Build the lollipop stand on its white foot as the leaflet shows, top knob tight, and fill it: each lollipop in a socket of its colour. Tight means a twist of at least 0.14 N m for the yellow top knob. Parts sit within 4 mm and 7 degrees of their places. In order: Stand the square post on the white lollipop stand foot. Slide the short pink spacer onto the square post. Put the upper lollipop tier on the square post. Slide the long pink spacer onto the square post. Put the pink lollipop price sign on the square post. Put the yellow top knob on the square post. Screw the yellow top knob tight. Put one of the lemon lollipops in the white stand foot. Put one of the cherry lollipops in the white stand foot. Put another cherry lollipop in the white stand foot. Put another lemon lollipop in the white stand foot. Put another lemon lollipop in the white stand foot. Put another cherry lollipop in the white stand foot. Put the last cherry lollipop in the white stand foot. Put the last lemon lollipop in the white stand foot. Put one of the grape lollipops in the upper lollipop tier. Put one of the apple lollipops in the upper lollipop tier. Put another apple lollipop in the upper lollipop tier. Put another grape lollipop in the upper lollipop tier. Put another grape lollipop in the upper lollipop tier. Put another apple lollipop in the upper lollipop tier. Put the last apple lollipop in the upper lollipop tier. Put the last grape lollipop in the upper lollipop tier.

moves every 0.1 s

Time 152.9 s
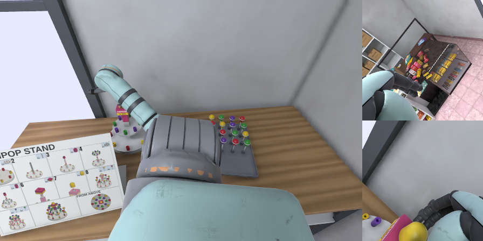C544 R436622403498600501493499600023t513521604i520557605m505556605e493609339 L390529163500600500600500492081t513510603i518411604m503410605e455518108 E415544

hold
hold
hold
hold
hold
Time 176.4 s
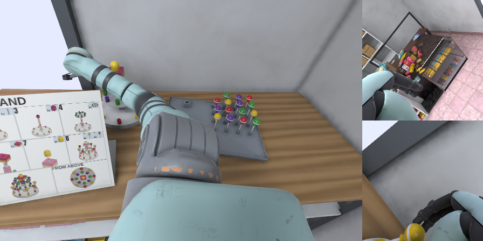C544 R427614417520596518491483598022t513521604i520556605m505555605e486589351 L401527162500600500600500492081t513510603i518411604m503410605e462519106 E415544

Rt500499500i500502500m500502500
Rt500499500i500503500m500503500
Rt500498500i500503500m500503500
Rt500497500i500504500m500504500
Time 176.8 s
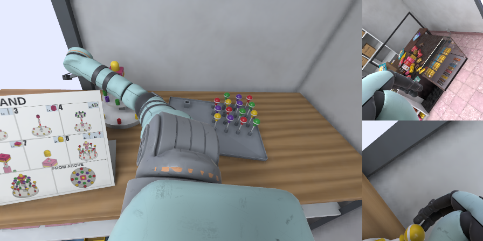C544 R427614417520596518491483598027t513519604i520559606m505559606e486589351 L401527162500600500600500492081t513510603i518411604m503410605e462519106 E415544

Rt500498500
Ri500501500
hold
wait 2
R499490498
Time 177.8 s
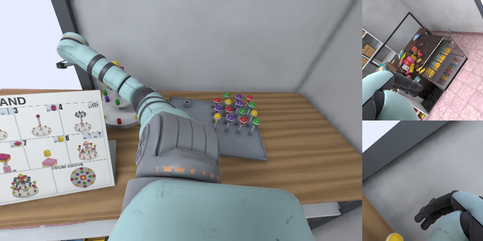C544 R427601416520597517492484598034t512516604i520563606m505562606e484585352 L401527162500600500600500492081t513510603i518411604m503410605e462519106 E415544

R518462509499501502500
R529475515499502502500
R539490519498502502500
R546499515498502502500
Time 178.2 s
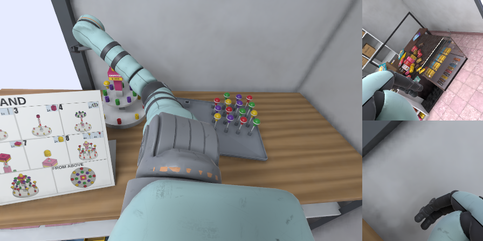C544 R441593423517598514495487599034t512516604i520563606m505562606e490581356 L401527162500600500600500492081t513510603i518411604m503410605e462519106 E415544

R551503508498502502500
R553505502498502502500
R553506497498502502500e541514495
R552506494498502501500
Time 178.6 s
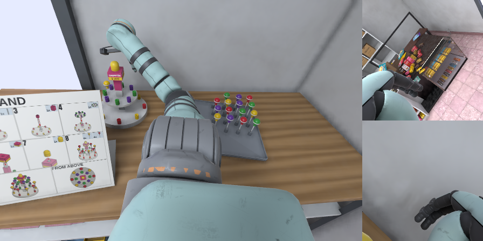C544 R463595424513599511498489599034t512516604i520563606m505562606e508587355 L401527162500600500600500492081t513510603i518411604m503410605e462519106 E415544

R552506493498502501500
R552506492498503502500
R553507491498503502500
R553507490498502502500
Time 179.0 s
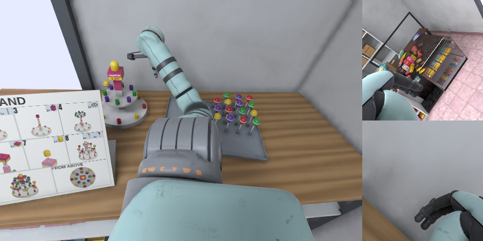C544 R486598421510599508501492600034t512516604i520563606m505562606e524594349 L401527162500600500600500492081t513510603i518411604m503410605e462519106 E415544

R552507489498502502500e533510482
R552507489498503502500e532508481
R552507489497503502500
R552506489497502502500
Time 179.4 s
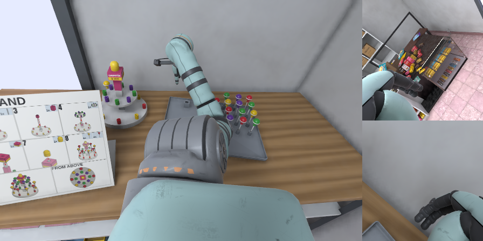C544 R508602416506600505505495600034t512516604i520563606m505562606e538598340 L401527162500600500600500492081t513510603i518411604m503410605e461519106 E415544

R552506489498502502500
R551506489498502502500
R551507488498502502500
R551507489498503502500
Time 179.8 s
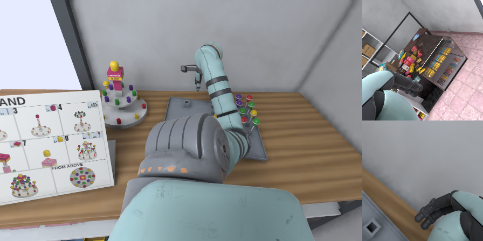C544 R531605412502600502508498600034t512516604i520563606m505562606e549600330 L401527162500600500600500492081t513510603i518411604m503410605e461519106 E415544

R550508490
R545509490499502501500
R538510491499502502500
R524510495
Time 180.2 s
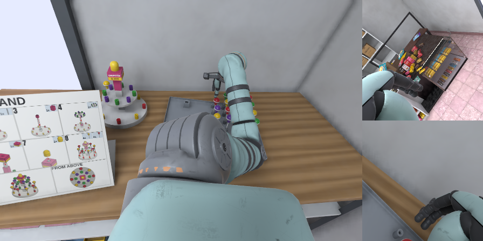C544 R549610408499600500511500599034t512516604i520563606m505562606e556600322 L401527162500600500600500492081t513510603i518411604m503410605e461519106 E415544

R511510498
R504506499
hold
hold
hold
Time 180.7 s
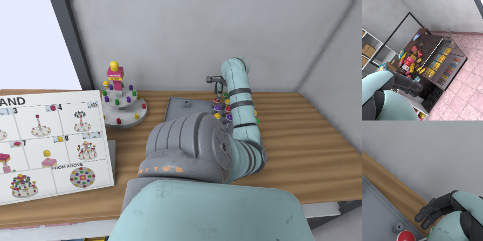C544 R551613408500600500511500599034t512516604i520563606m505562606e557601320 L401527162500600500600500492081t513510603i518411604m503410605e461519106 E415544

hold
hold
hold
R499499500
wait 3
R500499498
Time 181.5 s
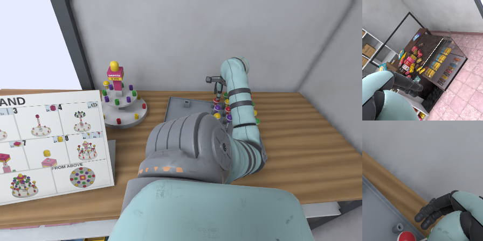C544 R550613408500600500511500599034t512516604i520563606m505562606e557602320 L401527162500600500600500492081t513510603i518411604m503410605e461519106 E415544

R501501497
R501504497
R501507497
R501508498
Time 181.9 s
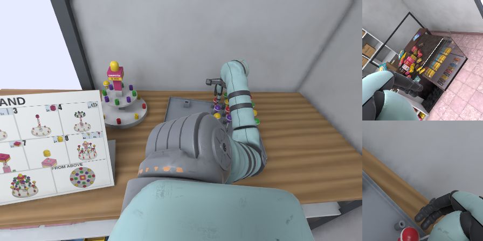C544 R551615407500600500511500599034t512516604i520563606m505562606e557603318 L401527162500600500600500492081t513510603i518411604m503410605e461519106 E415544

R500508499t500503500i500496500m500497500e495506498
R500507499t500505500i500494500m500494500
R500504499t500505500i500494500
Rt500505500i500494500m500494500
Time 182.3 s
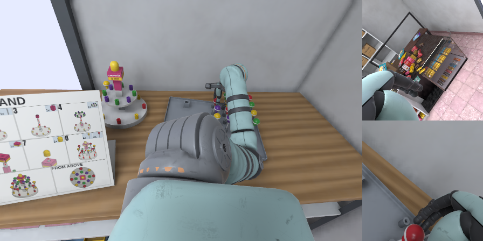C544 R551618406500600500511500599025t513520604i520558606m505558606e555605317 L401527162500600500600500492081t513510603i518411604m503410605e461519106 E415544

Rt500504500i500494500m500494500
Rt500499500i500499500m500494500
Rt501504499i499498499m500499499
Rt501509498i499496499m500498498
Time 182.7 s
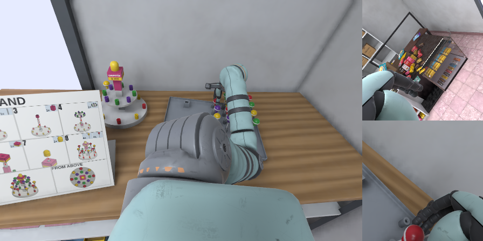C544 R551618406500600500511500599023t513519605i520555606m505554606e555605317 L401527162500600500600500492081t513510603i518411604m503410605e461519106 E415544

Rt501512497i499495499m500498498
R500497500t500509498i499496499
R500489500t500509498i499495498m500496498
R499482499i499494498
